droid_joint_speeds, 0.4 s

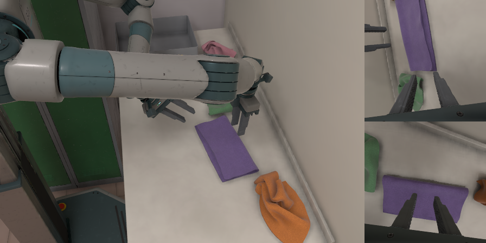R joints 82 14 -121 66 99 -59 -132, 686 -115 101, -4 0 -100, 4 -100 0, 41. L joints 64 14 -120 111 10 -89 28, 536 10 91, 69 -2 -72, -72 2 -70, 40. Torso joints 938. Base. Camera 258 -855 1029, 20 65 -73, 95 -30 -1

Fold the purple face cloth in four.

[0.00, 0.00, 0.00, 0.00, 0.00, 0.00, 0.00, 0.66, -0.06, 0.00, 0.18, -0.02, 0.10, -0.01, 0.15, 0.68, 0.000, 0.000, 0.000, 0.000]
